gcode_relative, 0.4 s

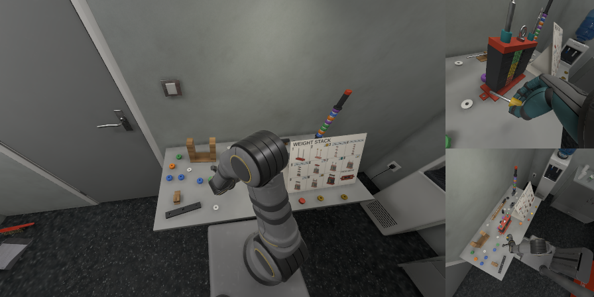R 398 51 115, 40 10 -91, 24 -97 0, 14, tips 12 26 105, 17 52 105, 3 54 105. Base. Camera 17 150 791, 66 -8 -75, -12 -99 0

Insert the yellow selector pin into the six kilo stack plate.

G91 G1 X-0.4 Y-91.1 Z-10.0 A0.2 B-0.9 C-8.8 S0.0
